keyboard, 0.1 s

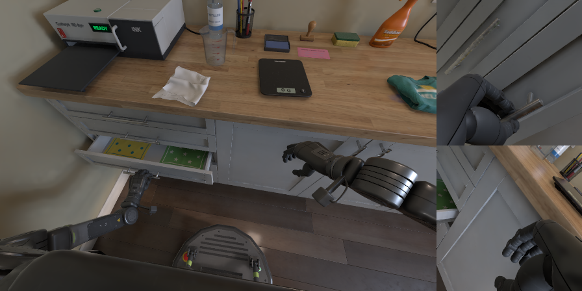R 221 461 225, -7 98 16, -41 -18 90, 28, tips 15 25 125, 21 69 125, 4 69 125, -12 69 122, -28 71 109. L -364 783 320, 0 79 62, -3 62 -79, 1, tips 15 -42 124, 20 -56 126, 4 -60 125, -12 -65 122, -28 -54 109. Base. Head 8 50. Camera 1288, -1 84 55, 100 2 0

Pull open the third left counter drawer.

L> a1 s7 x1
